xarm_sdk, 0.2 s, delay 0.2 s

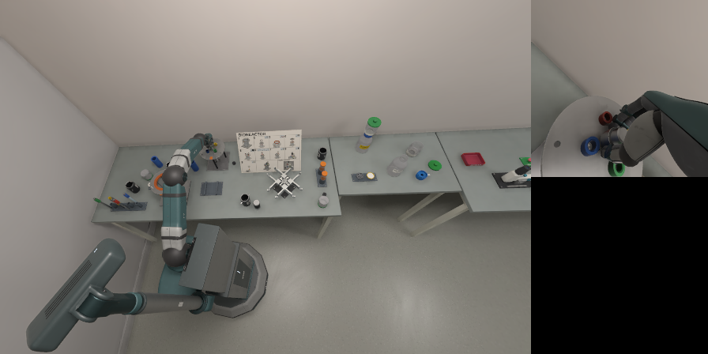R 168 -715 189, -4 -1 -100, 18 -98 0, 23, tips 16 18 124, 25 56 126, 7 57 126. Base. Camera -434 101 1380, 15 -46 -87, -98 -18 -7
arm.set_servo_cartesian([168.0, -714.7, 188.8, -179.9, 2.3, 10.6])
arm.set_gripper_position(206)
arm.move_thumb(15.7, 18.0, 124.5)
arm.move_index(25.0, 55.9, 125.6)
arm.move_middle(7.2, 56.6, 125.9)
base.move(0.0, 0.0, 0.0)

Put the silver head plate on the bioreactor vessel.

arm.set_servo_cartesian([168.2, -714.9, 200.3, -179.9, 2.3, 10.6])
arm.set_gripper_position(76)
arm.move_thumb(17.4, 45.2, 117.6)
arm.move_index(21.6, 43.2, 120.6)
arm.move_middle(5.8, 43.5, 119.8)
